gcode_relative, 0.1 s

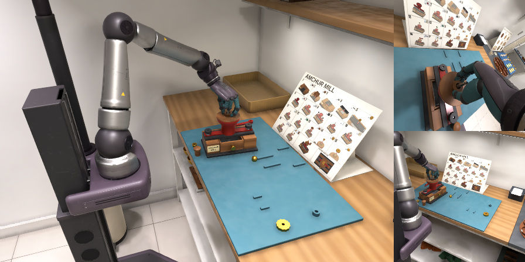R 519 162 179, 1 1 -100, 69 -73 0, 24, tips 14 26 124, 24 64 125, 6 66 125, -10 43 56, -22 42 51. Base. Camera 113 -862 748, 22 83 -51, 96 -28 -5

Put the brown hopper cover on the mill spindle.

G91 G1 X0.0 Y0.0 Z0.0 A0.0 B0.0 C0.0 S9.3
